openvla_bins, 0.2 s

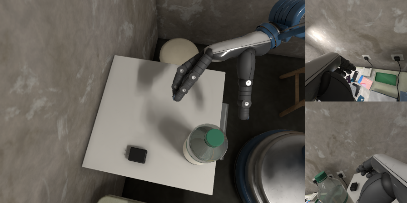R 140 4 507, -27 95 16, -96 -28 1, 136, tips 21 -16 175, 30 149 177, 6 149 178, -18 150 173, -40 147 146. L 16 451 179, 6 32 95, 83 -54 13, 136, tips 21 15 175, 30 -148 177, 6 -149 178, -18 -150 173, -40 -147 146. Camera 1531, -5 -32 -95

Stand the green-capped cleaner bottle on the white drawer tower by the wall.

139 131 135 106 135 142 255 128 128 128 128 128 128 128 128 128 128 128 128 128 128 128 128 128 128 128 128 128 255 128 128 128 128 128 128 128 128 128 128 128 128 128 128 128
